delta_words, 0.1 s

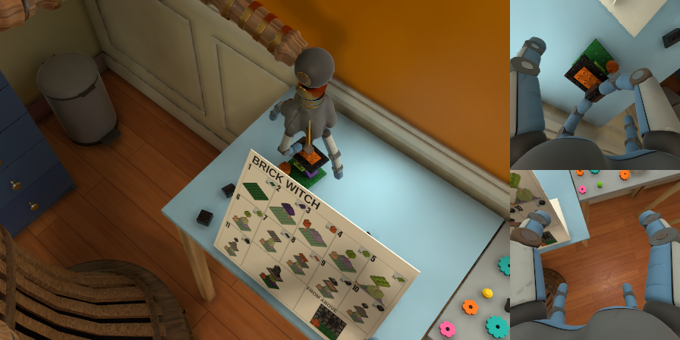R 169 962 93, 45 87 20, -15 29 -94, 195, tips 0 -110 179, 109 0 179, 0 109 179, -109 0 179. L 103 1089 717, -1 100 0, -75 0 -66, 25, tips 0 24 162, 116 0 177, 0 -21 162, -116 0 177. Base. Camera 1198, -2 86 51, 100 2 0

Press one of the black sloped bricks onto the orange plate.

R right 0 tipaway 0 L right 1 down 2 near 1 tipaway 0 close 14t500485489i500500500m500524481r500500500 B500500500
